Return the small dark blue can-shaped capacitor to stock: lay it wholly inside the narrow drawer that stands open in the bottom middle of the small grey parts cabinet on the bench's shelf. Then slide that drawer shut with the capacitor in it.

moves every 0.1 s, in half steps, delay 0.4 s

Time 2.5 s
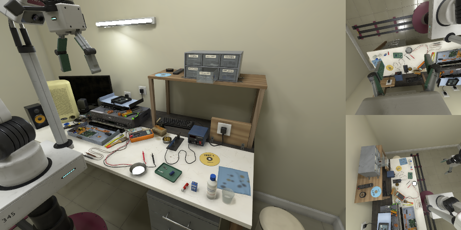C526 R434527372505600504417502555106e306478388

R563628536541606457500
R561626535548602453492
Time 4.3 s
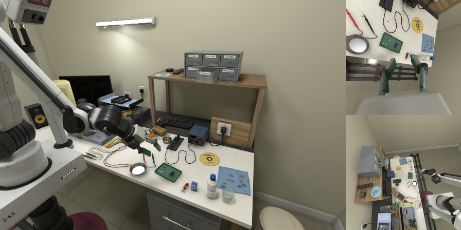C526 R477619397548582532588456481042e375480382

R519546514518532517500
hold
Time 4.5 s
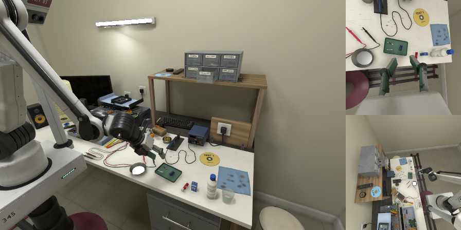C526 R482632400539585535585481451036e388486382

hold
hold
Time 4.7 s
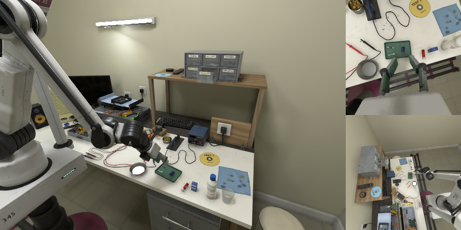C526 R485639402536586537577495437036e396491382

hold
hold
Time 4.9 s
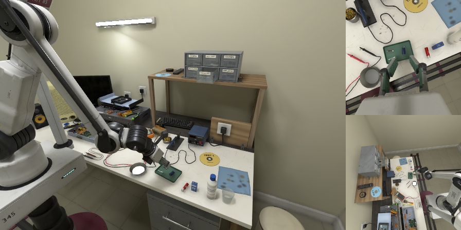C526 R486641403535586538573500432036e399493382

R505512505
R511528511500502500500
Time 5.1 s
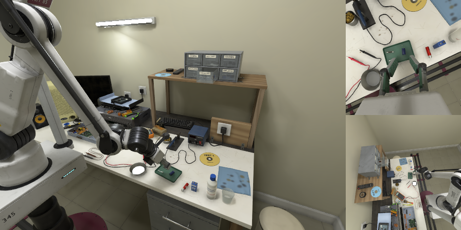C526 R486642403535585538573500432036e400493382

R523550523
R531568531498504499500
R532576534
